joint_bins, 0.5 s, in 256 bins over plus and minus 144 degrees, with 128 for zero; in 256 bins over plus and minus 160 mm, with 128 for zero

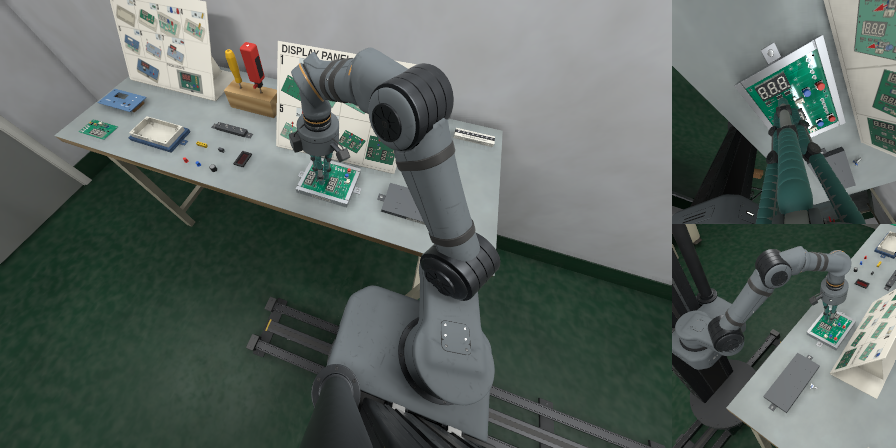R joints -9 -50 36 79 -21 76 -67, 433 387 46, 0 0 -100, 97 26 0, 14. Torso joints 620. Base. Camera 1 190 635, 44 16 -88, 33 -94 0

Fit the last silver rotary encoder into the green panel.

127 129 127 127 127 130 127 28 128 128 128 128
